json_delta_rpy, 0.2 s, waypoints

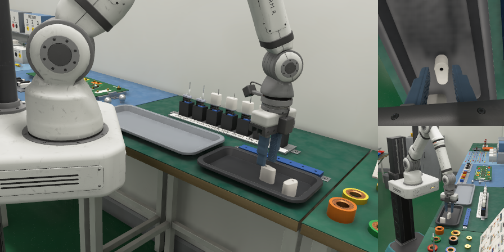R 509 -19 859, -1 0 -100, 90 43 -1, 31. Base. Camera 97 -739 1212, 27 90 -33, 96 -26 7

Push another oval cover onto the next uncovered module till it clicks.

{"arm": {"position": {"x": -0.3, "y": 0.7, "z": -21.7}, "rotation": {"roll": -0.2, "pitch": -0.2, "yaw": 0.6}}}
